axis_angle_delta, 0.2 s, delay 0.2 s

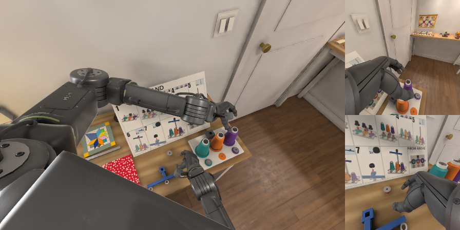R 336 86 57, -1 55 -84, 100 4 1, 26, tips 13 13 105, 12 66 105, 5 37 62, -8 34 55, -18 33 50. L 470 -49 263, 0 -62 -78, -100 0 0, 55, tips 12 -5 105, 20 -73 105, 6 -73 105, -8 -34 56, -18 -33 50. Base. Head 23 56. Camera 119 28 741, 51 22 -83, 39 -92 0

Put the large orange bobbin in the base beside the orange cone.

right position: 3.1 3.8 -1.5; rotation: 0.35 0.12 0.93 6.5; gripper: 2.6; thumb: 0.0 -0.1 0.0; index: 0.0 0.0 0.0; middle: 0.0 0.0 0.0; ring: 0.0 0.0 -0.1; little: 0.0 0.0 0.0
left position: 0.0 0.0 0.0; gripper: 5.5; thumb: 0.0 0.0 0.0; index: 0.0 0.0 0.0; middle: 0.0 0.0 0.0; ring: 0.0 0.0 0.0; little: 0.0 0.0 -0.1
base: 0.0 0.0 0.0
